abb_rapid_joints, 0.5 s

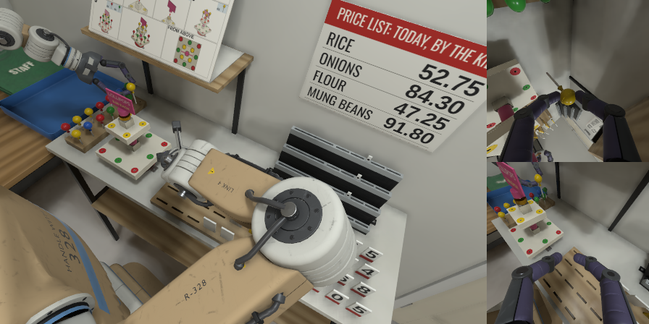R joints 124 22 -118 125 -26 -20 -135, 412 4 1071, 45 62 -64, 81 -59 0, 17, tips 0 -17 146, 0 17 146. L joints 120 75 -119 112 -34 4 -51, 498 333 1058, 64 -46 -61, 74 17 65, 21, tips 0 19 146, 0 -19 146. Torso joints 508. Base. Camera 118 -365 1617, 55 32 -77, 62 -78 12
T_ROB_R: MoveAbsJ [124.0,22.1,-118.0,124.7,-26.1,-19.8,-135.4], vmax, fine, tool0;
T_ROB_R: g_MoveTo 17.0;
T_ROB_R: Set_thumb [0.0,-17.0,145.7];
T_ROB_R: Set_index [0.0,16.6,146.4];
T_ROB_L: MoveAbsJ [119.6,75.4,-118.5,111.7,-34.2,4.4,-51.4], vmax, fine, tool0;
T_ROB_L: g_MoveTo 20.7;
T_ROB_L: Set_thumb [0.0,18.6,145.6];
T_ROB_L: Set_index [0.0,-18.7,146.2];
Set_torso [507.6];
Set_base [0.0,0.0,0.0];

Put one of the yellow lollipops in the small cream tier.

T_ROB_R: g_MoveTo 17.3;
T_ROB_R: Set_thumb [0.0,-17.2,145.3];
T_ROB_R: Set_index [0.0,16.8,146.5];
T_ROB_L: MoveAbsJ [122.2,72.7,-115.9,105.7,-38.6,26.4,-64.9], vmax, fine, tool0;
T_ROB_L: g_MoveTo 5.8;
T_ROB_L: Set_thumb [0.0,11.0,143.2];
T_ROB_L: Set_index [0.0,-6.4,141.8];
